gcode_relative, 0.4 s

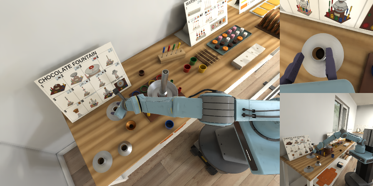R 819 -162 828, 66 -34 -67, -46 -89 0, 54. Camera 659 190 1555, 4 -50 -87, -100 4 -7

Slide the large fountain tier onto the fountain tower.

G91 G1 X1.8 Y2.7 Z-13.3 A-0.5 B0.1 C0.0 S53.7
